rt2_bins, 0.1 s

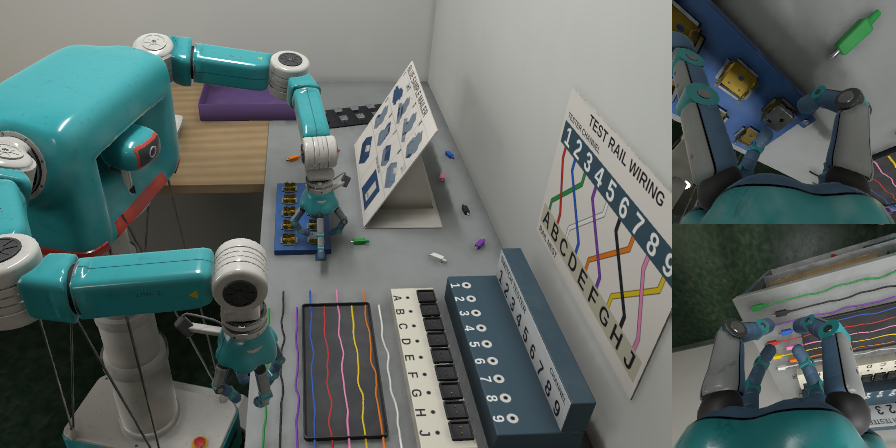R 523 -451 167, -1 0 -100, 68 73 0, 33, tips 0 -23 123, 22 0 123, 0 23 123, -23 0 123. L 483 107 34, 0 -1 -100, 96 28 0, 40, tips 0 27 111, 95 0 109, 0 -27 111, -95 0 110. Base. Camera 762 -992 870, -17 80 -58, 97 22 2

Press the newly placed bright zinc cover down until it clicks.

0 128 128 128 128 128 128 189 128 128 128 128 128 128 128 128 128 128 128 128 131 129 127 128 128 128 173 128 128 128 128 128 128 128 128 128 128 128 128 128 128 128
